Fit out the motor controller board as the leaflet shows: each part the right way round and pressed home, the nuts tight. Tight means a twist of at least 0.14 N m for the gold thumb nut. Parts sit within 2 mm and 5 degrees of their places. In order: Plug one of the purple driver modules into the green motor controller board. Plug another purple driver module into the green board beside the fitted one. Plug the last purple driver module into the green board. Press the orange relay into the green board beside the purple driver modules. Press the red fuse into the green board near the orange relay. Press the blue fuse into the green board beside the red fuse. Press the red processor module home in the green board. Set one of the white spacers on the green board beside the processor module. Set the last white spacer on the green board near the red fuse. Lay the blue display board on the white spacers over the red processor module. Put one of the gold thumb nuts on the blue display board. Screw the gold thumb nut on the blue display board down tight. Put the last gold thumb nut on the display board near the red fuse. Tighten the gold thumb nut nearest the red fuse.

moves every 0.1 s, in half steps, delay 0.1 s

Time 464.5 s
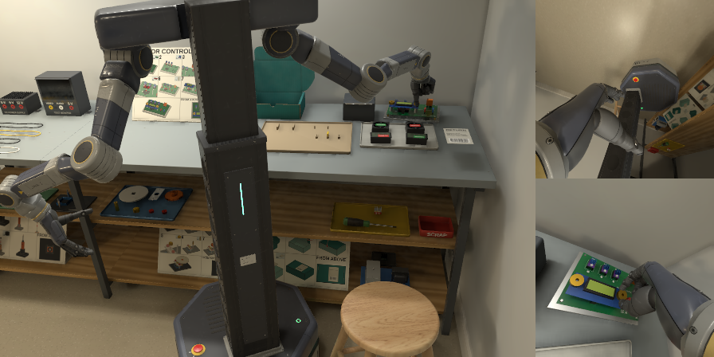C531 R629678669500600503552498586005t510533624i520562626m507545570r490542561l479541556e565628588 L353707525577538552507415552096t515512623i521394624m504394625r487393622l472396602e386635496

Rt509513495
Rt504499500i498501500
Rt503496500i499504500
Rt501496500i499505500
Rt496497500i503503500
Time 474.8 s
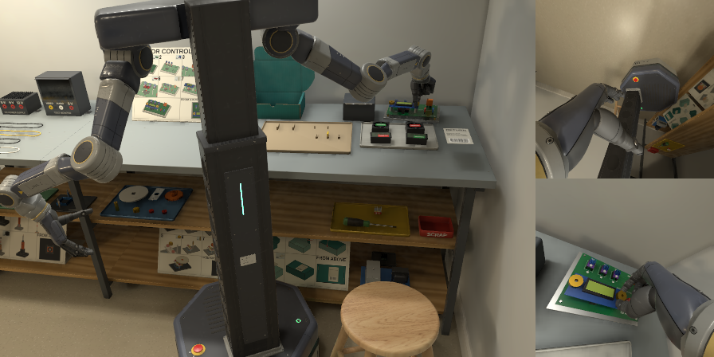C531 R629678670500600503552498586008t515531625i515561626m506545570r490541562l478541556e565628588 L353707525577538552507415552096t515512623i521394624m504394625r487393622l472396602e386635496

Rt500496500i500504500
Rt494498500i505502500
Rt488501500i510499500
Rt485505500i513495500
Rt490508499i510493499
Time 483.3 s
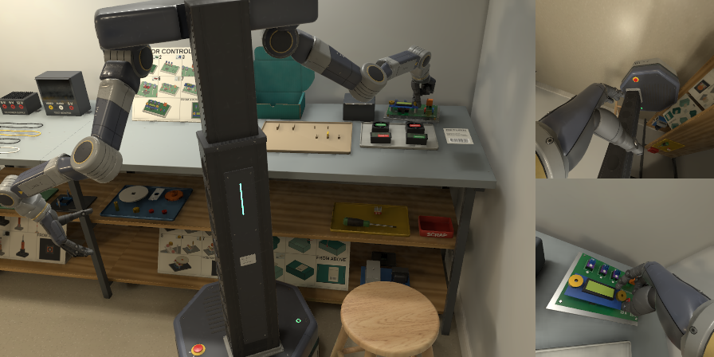C531 R629678670500600503552497586005t501533624i530560626m506545570r490541562l478541556e565628588 L353707525577538552507415552096t515512623i521394624m504394625r487393622l472396602e386635496

Rt510512498i493485495
Rt510507499i495491497
Rt510507499i495491497
Rt511507498i495491496
Rt512508498i495491496
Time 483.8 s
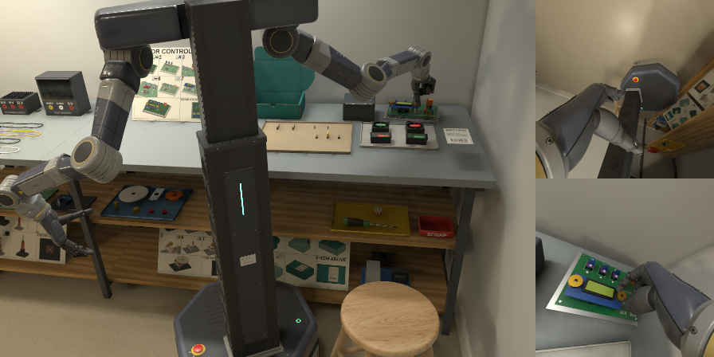C531 R629678670500600503552497586001t504535624i525557626m506545570r490541562l478541556e565628588 L353707525577538552507415552096t515512623i521394624m504394625r487393622l472396602e386635496

Rt513509497i495491496
Ri495490496
Rt512511496i495489495
Rt511513496i497488496
hold
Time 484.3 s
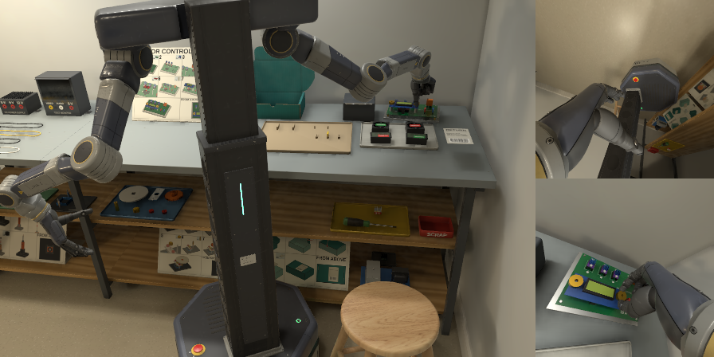C531 R629678670500600503552498586007t512531624i518561626m506545570r490541562l478541556e565628588 L353707525577538552507415552096t515512623i521394624m504394625r487393622l472396602e386635496

Rt504498500i499502500
Rt502495500i498505500
Rt500495500i499504500
Rt494498500i504502500
Rt488502500i510498500
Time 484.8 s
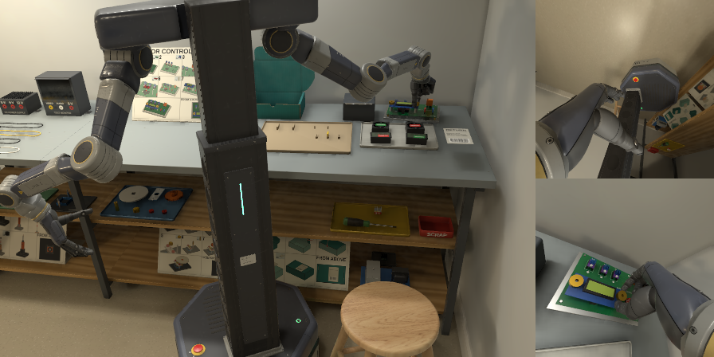C531 R629678670500600503552498586014t516526625i515565626m506545570r490541562l478541556e565628588 L353707525577538552507415552096t515512623i521394624m504394625r487393622l472396602e386635496

Rt486506500i513495500
Rt490508499i510493499
Rt498509499i503492498
Rt506511499i496489497
Rt510512499i493485496
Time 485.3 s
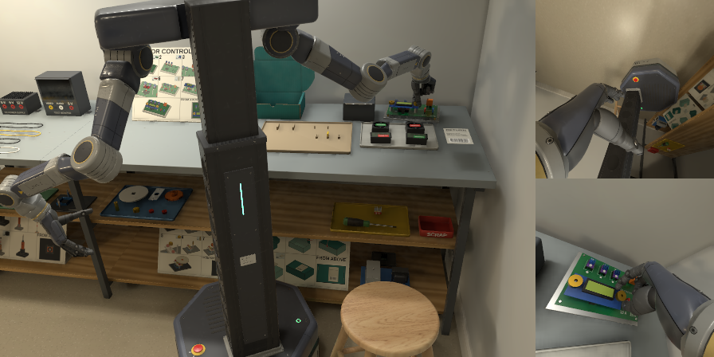C531 R629678670500600503552497586003t502535624i530559626m506545570r490541562l478541556e565628588 L353707525577538552507415552096t515512623i521394624m504394625r487393622l472396602e386635496

Rt511508499i495490497
Ri495491497
Rt511507498
Ri494491496
Rt512509497
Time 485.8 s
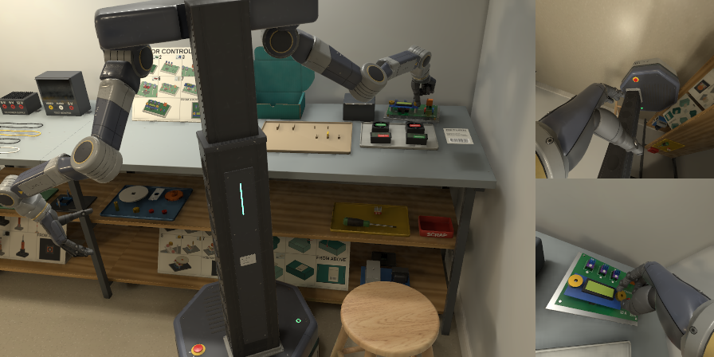C531 R629678670500600503552497586002t505535624i525557626m506545570r490541562l478541556e565628588 L353707525577538552507415552096t515512623i521394624m504394625r487393622l472396602e386635496

Rt512510497i494490496
Rt512511497
Rt511512496i496489496
Rt510513496
Rt505500500i498501500
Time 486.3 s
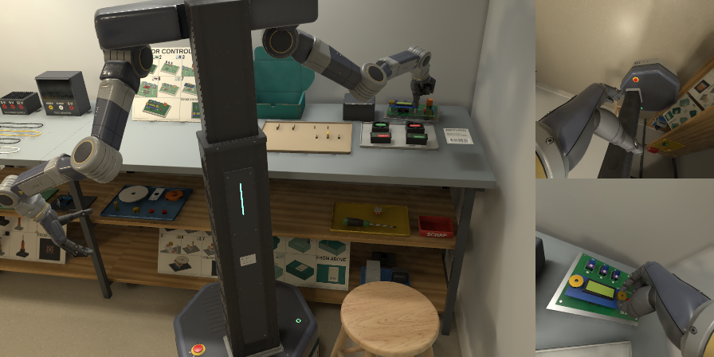C531 R629678670500600503552497586008t513531625i516561626m506545570r490541562l478541556e565628588 L353707525577538552507415552096t515512623i521394624m504394625r487393622l472396602e386635496

Rt503497500i499504500
Rt501496500i499505500
Rt497497499i503503499
Rt491500500i509500500
Rt486504500i513496500
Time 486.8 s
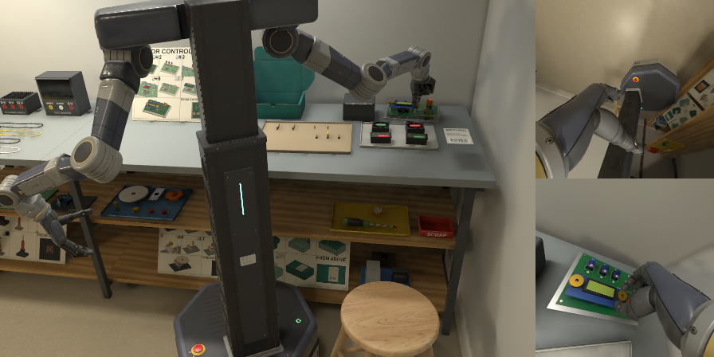C531 R629678670500600503552498586014t515527624i517565626m506545570r490541562l478541556e565628588 L353707525577538552507415552096t515512623i521394624m504394625r487393622l472396602e386635496

Rt487507500i512494500
Rt494508499i506492499
Rt503510499i498490498
Rt509512498i493486496
Rt511508500
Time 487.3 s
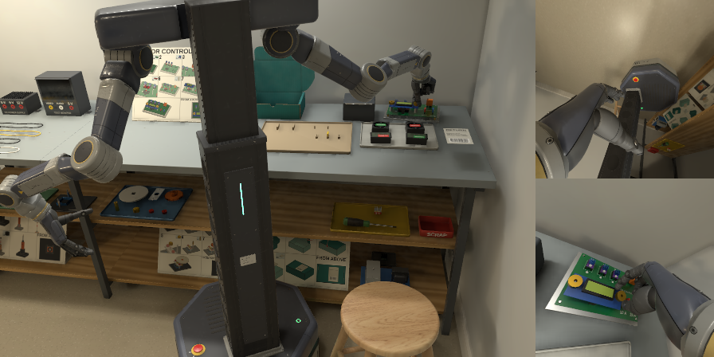C531 R630678670501600503552497586001t503535624i529558626m506545570r490541562l478541556e565628588 L353707525577538552507415552096t515512623i521394624m504394625r487393622l472396602e386635496

Rt510507499i495491497
Rt510507499i495491497
Rt511508498i495491496
Rt512508498i495491496
Rt512509497i494490496
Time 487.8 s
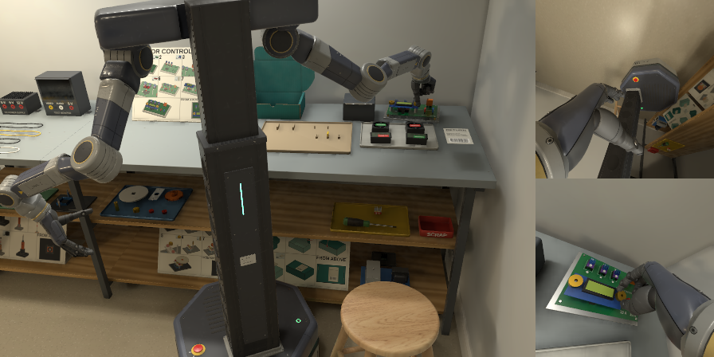C531 R629678670500600503552497586002t505534624i524558626m506545570r490541562l478541556e565628588 L353707525577538552507415552096t515512623i521394624m504394625r487393622l472396602e386635496

Rt512510497
Rt512512496i496489496
Ri498488496
Rt505500500i497501500
Rt504498500i498503500
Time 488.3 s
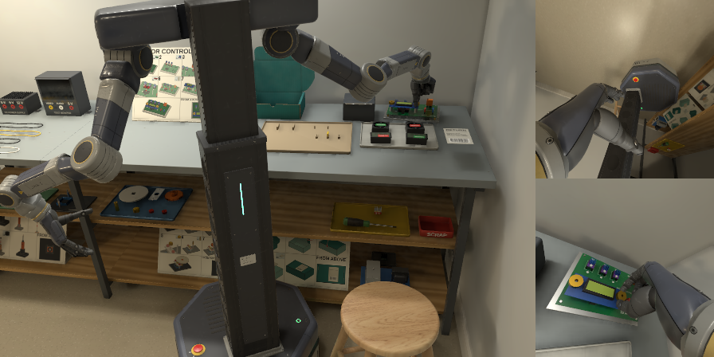C531 R629678670500600503552498586008t514531625i516561626m506545570r490541562l478541556e565628588 L353707525577538552507415552096t515512623i521394624m504394625r487393622l472396602e386635496

Rt503496499i499505499
Rt500496499i501503499
Rt493498500i506501500
Rt487502500i511498500
Rt486507500i513494500
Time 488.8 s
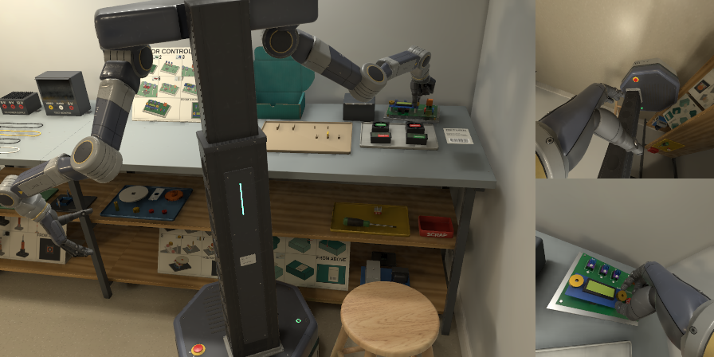C531 R629678670500600503552498586014t513526624i519565626m506545570r490541562l478541556e565628588 L353707525577538552507415552096t515512623i521394624m504394625r487393622l472396602e386635496

Rt491508500i509493500
Rt499509500i501491499
Rt507511499i495488497
Rt510512498i492485495
Rt511508499i495490497
